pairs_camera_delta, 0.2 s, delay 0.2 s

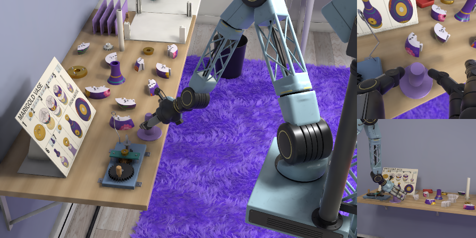R -115 5 2180, -64 29 71, 53 -51 68, 51, tips 0 -38 176, 30 110 168, 0 36 178, -30 110 168. Base. Camera 1388, 0 -80 -60

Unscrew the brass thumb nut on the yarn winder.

position x=+14 y=-6 z=-16 grip=+1 thumb thumb_x=+0 thumb_y=-1 thumb_z=+0 index index_x=+0 index_y=+14 index_z=-11 middle middle_x=+0 middle_y=+0 middle_z=+0 ring ring_x=+0 ring_y=+14 ring_z=-11
